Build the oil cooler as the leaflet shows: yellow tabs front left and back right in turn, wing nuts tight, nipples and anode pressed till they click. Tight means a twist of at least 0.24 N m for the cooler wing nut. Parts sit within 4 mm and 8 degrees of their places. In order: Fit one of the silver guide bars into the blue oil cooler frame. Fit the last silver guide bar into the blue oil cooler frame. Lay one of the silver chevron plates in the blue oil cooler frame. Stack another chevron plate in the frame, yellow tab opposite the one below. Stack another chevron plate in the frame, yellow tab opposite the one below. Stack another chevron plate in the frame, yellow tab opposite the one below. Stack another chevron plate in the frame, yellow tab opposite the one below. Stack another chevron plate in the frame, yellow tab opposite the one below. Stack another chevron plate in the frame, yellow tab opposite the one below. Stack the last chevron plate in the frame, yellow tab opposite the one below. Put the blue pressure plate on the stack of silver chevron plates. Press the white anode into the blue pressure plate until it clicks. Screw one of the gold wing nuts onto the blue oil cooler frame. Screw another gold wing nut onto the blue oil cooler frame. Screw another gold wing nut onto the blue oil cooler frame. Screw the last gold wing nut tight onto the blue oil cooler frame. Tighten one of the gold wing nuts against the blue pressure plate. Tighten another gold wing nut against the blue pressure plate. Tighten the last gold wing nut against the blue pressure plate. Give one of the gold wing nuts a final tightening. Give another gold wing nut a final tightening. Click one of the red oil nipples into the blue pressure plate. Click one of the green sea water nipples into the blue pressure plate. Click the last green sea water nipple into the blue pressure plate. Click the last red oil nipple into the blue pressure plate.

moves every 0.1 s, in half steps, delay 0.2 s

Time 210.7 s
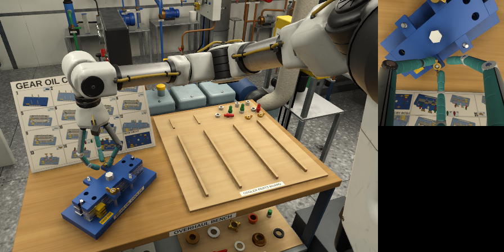C534 R437633401500600500403500523024t500482700i516510699m484509700e526566424

R501498507500636500500
R504498507500636500500e501524486
R505496506500636500500
R508496506502636499500
R508496503502636499500
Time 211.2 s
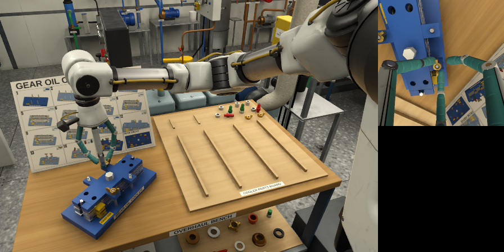C534 R436633403500600500462500592023t500482700i516510699m484509699e526572420

R510498502503636500500
R511498501503628500500e504534475
R510498499500590500500
R504496499500546500500
hold
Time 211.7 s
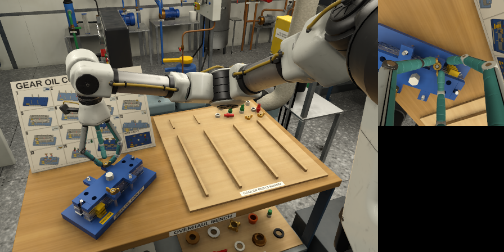C534 R438633405501600500561500579023t500482700i516510699m484509699e527580415

hold
Rm499498501
R500496497500498500500t500498499i502501500m496499501
R500492497500488500500t500494499i504502500m493501500
R500488497500478500500t500493500i504502500m493501500
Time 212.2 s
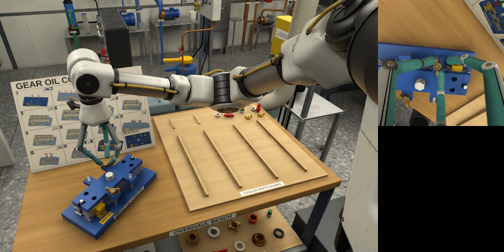C534 R438633405501600499582500557024t500482700i516510699m484509699e527581414

R506474500501480502500t500496500m493501500
R517464507500486500500m496501500
R544466525500490500500t500501500m499501500
R571478547500486500500m503501500
R601490569500480500500e604470566
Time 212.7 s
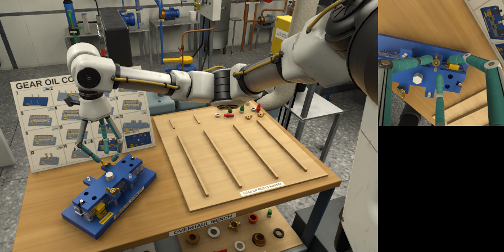C534 R439629406500600500574500567036t500476699i520512699m476511700e527580415

R618494580500476500500e624456574
R628496587500472500500m501500500
R628496585500472500500
R615496580500472500500
R602496567500474497500e607398552
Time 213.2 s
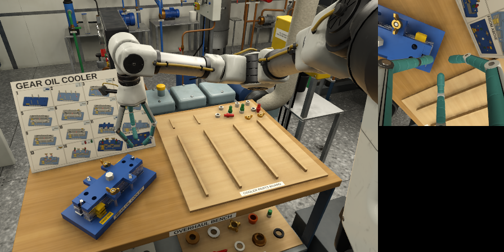C534 R460628421500600500564500577034t500477699i520512699m479512700e550572429

R590496560500476497500e593422533
R588494558502476499500e589460510
R593496560500474500500e591502489
R602498567500472500500
R616498577500470497500
